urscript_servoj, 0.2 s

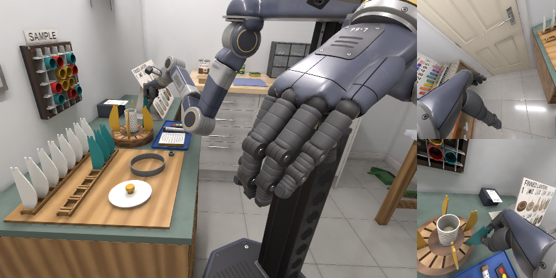R joints 13 28 66 107 -6 -79 -11, 308 -584 141, 24 0 -97, 33 -94 8, 0, tips 16 39 124, 17 52 126, 7 45 63, -10 43 56, -22 42 51. L joints 86 80 -49 127 83 -99 33, 361 311 359, 0 0 -100, -100 0 0, 96, tips 15 12 123, 21 -106 124, 4 -106 125, -13 -107 122, -28 -104 102. Torso joints 651. Base. Camera 537 449 485, -43 -79 -44, -89 46 5
servoj([0.2237, 0.4863, 1.1513, 1.8687, -0.0970, -1.3830, -0.2001]) # right
rq_move(255) # right
set_thumb([0.016, 0.039, 0.124]) # right
set_index([0.017, 0.052, 0.126]) # right
set_middle([0.007, 0.045, 0.063]) # right
set_ring([-0.010, 0.043, 0.056]) # right
set_little([-0.022, 0.042, 0.051]) # right
servoj([1.5054, 1.3877, -0.8582, 2.2145, 1.4550, -1.7243, 0.5717]) # left
rq_move(0) # left
set_thumb([0.015, 0.012, 0.123]) # left
set_index([0.021, -0.106, 0.124]) # left
set_middle([0.004, -0.106, 0.125]) # left
set_ring([-0.013, -0.107, 0.122]) # left
set_little([-0.028, -0.104, 0.102]) # left
set_torso([0.651])
set_base([0.000, 0.000, 0.0000])

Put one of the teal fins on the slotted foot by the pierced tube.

servoj([0.1896, 0.4786, 1.1293, 1.8675, -0.1555, -1.3611, -0.1722]) # right
set_thumb([0.017, 0.047, 0.121]) # right
set_index([0.018, 0.044, 0.123]) # right
set_ring([-0.011, 0.042, 0.056]) # right
set_little([-0.021, 0.041, 0.051]) # right
set_base([0.000, 0.000, -0.0002])
